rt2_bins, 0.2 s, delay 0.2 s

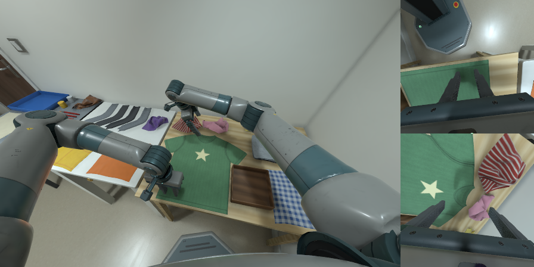R 698 -61 140, 17 -37 -91, 97 -10 22, 128. L 362 95 62, 0 0 -100, 31 95 0, 40. Base. Camera 136 -8 661, 68 -8 -73, -11 -99 0

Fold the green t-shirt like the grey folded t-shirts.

0 129 129 122 139 120 92 0 128 128 128 128 128 128 176 128 128 128
